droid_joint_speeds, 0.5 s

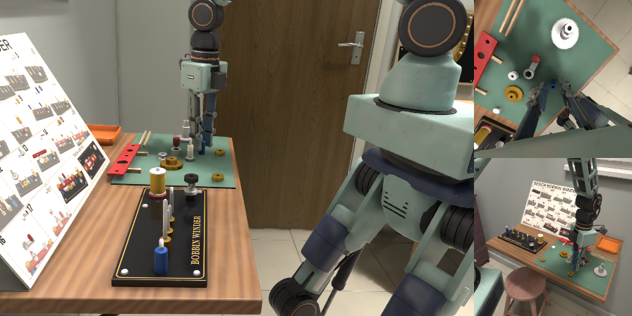R joints 55 36 8 115 -10 30 -157, 323 -327 842, 0 0 -100, -89 -46 0, 29. Torso joints 360. Base. Camera 689 492 1137, -46 -81 -35, -88 47 7

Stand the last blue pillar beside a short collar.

[-0.01, 0.02, -0.01, 0.00, -0.01, -0.03, 0.01, 0.93, 0.000, 0.000, 0.000, 0.000]
